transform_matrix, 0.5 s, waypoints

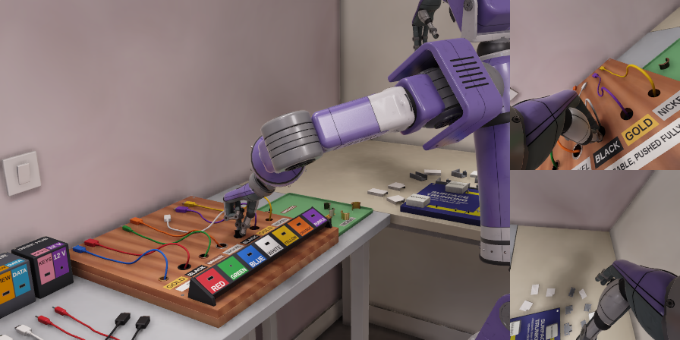R 562 -368 437, -44 18 -88, 83 -29 -47, 96, tips 15 -12 123, 21 106 124, 4 106 125, -13 107 122. L 451 406 62, 7 11 -99, -94 -33 -11, 0, tips 14 -39 126, 17 -52 126, 6 -44 66, -10 -41 59. Base. Camera -763 1141 645, 80 -52 -29, -55 -83 -5
right matrix: 0.344 0.830 -0.440 0.562 0.939 -0.294 0.179 -0.368 0.019 -0.474 -0.880 0.437; gripper: 0.096; thumb: 0.015 -0.012 0.123; index: 0.021 0.106 0.124; middle: 0.004 0.106 0.125; ring: -0.013 0.107 0.122
left matrix: 0.337 -0.939 0.074 0.451 -0.938 -0.327 0.114 0.406 -0.083 -0.108 -0.991 0.062; gripper: 0.000; thumb: 0.014 -0.039 0.126; index: 0.017 -0.052 0.126; middle: 0.006 -0.044 0.066; ring: -0.010 -0.041 0.059
base: 0.000 0.000 0.000

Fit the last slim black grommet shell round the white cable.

right matrix: 0.344 0.830 -0.440 0.562 0.939 -0.294 0.179 -0.368 0.020 -0.474 -0.880 0.437
left matrix: 0.339 -0.934 0.111 0.450 -0.937 -0.324 0.130 0.405 -0.085 -0.148 -0.985 0.060; thumb: 0.016 -0.048 0.123; index: 0.017 -0.045 0.124; ring: -0.010 -0.041 0.060
